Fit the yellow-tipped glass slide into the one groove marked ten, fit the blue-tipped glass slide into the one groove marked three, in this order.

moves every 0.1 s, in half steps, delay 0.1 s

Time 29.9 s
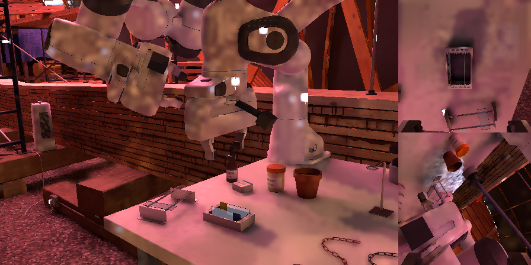C512 R492519456590542515510447584080e497477550 L512550434500600500437500423080e621450426

done
